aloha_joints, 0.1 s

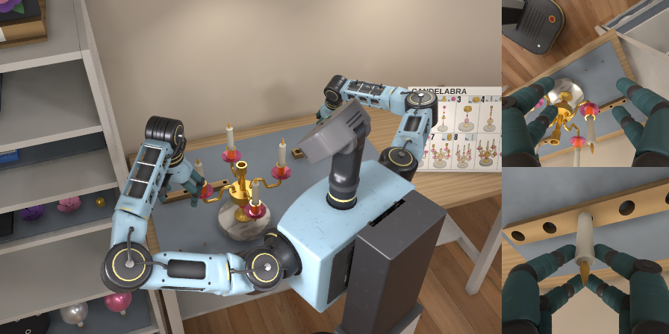R joints 98 73 -110 85 78 -67 -36, 531 -510 109, 25 -21 -95, 62 79 -1, 15, tips 19 -16 130, 19 15 131, -19 6 127, -19 -6 127. L joints 125 62 -90 114 -61 104 93, 383 220 359, 6 -9 -99, 81 58 0, 65, tips 18 40 131, 19 -41 131, -19 -40 131, -19 40 131. Torso joints 645. Base. Camera -432 656 1285, 57 -47 -68, -65 -76 -3
[2.182, 1.079, -1.575, 1.997, -1.070, 1.816, 1.630, 0.58, 0.018, 0.040, 0.131, 0.019, -0.041, 0.131, -0.019, -0.040, 0.131, -0.019, 0.040, 0.131, 1.714, 1.282, -1.914, 1.481, 1.354, -1.162, -0.636, 0.13, 0.019, -0.016, 0.130, 0.019, 0.015, 0.131, -0.019, 0.006, 0.127, -0.019, -0.006, 0.127, 0.645, 0.000, 0.000, 0.000]

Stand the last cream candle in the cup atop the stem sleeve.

[2.182, 1.079, -1.574, 1.998, -1.069, 1.816, 1.630, 0.59, 0.019, 0.041, 0.131, 0.019, -0.041, 0.131, -0.019, -0.040, 0.131, -0.019, 0.040, 0.131, 1.770, 1.302, -1.872, 1.516, 1.360, -1.253, -0.648, 0.00, 0.019, -0.004, 0.126, 0.019, -0.002, 0.124, -0.019, 0.000, 0.124, -0.019, 0.000, 0.124, 0.645, 0.000, 0.000, 0.000]
